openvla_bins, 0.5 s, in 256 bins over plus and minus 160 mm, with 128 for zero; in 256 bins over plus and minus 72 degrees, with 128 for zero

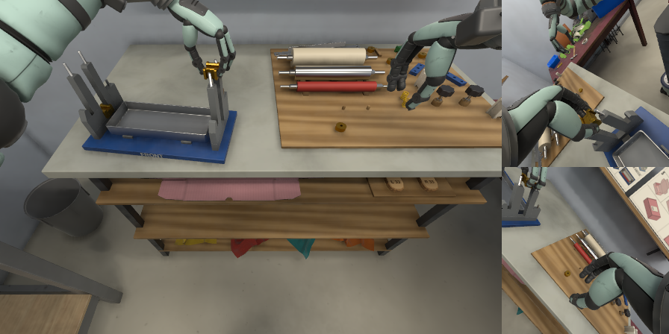R 220 -107 329, 0 62 79, -11 -78 61, 31, tips 13 18 105, 18 61 106, 3 61 105. L -73 -180 423, 0 61 79, -99 -10 8, 20, tips 13 -23 104, 18 -55 105, 3 -55 105. Base. Head 0 34. Camera 395, 0 -62 -79

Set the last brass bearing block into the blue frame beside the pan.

128 128 128 128 128 128 98 128 128 128 128 128 128 128 128 128 129 144 150 128 128 127 15 128 128 128 128 128 128 128 128 128 128 128 128 128 128
